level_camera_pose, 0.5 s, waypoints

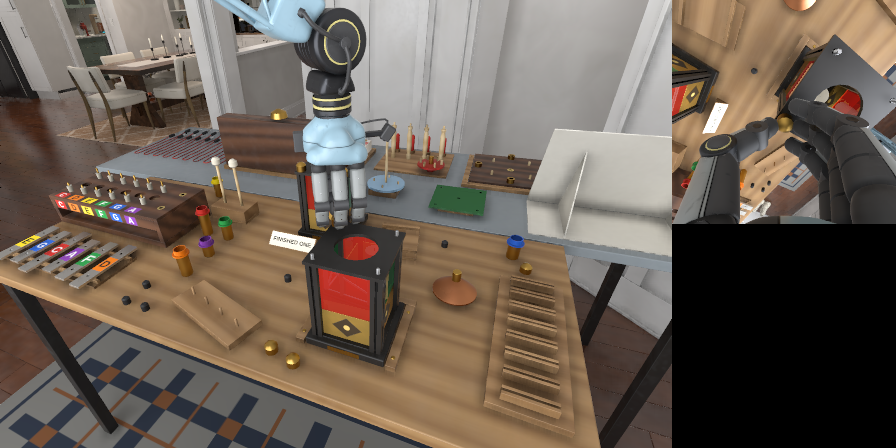R -11 326 569, 0 100 0, 13 0 -99, 18, tips 0 -20 175, 30 14 176, 0 22 179, -30 13 176. Base. Camera 541, -2 53 85, 100 4 0
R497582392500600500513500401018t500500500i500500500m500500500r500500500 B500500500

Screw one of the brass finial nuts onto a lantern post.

R497582392500600499477499403003t500508498m500488496r500499500
